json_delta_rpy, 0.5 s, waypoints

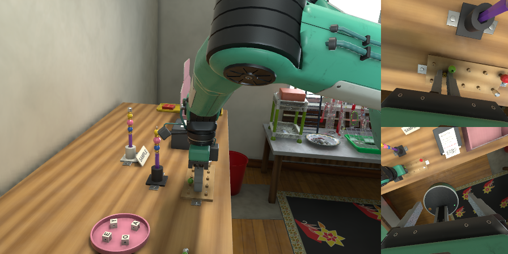R 479 -140 351, 0 0 -100, 0 -100 0, 110. L 565 107 20, -1 -1 -100, 18 -98 1, 11. Base. Camera 413 770 414, 25 -91 -33, -96 -28 5

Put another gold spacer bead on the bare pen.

{"right": {"position": {"x": 0.2, "y": 0.0, "z": 0.2}, "rotation": {"roll": 0.1, "pitch": 0.0, "yaw": 0.0}}, "left": {"position": {"x": 7.4, "y": -0.6, "z": 47.5}, "rotation": {"roll": 0.2, "pitch": -0.1, "yaw": 0.1}, "grip": 0.08}, "base": {"forward": -0.1, "left": 0.0, "turn_left": 0.0}}
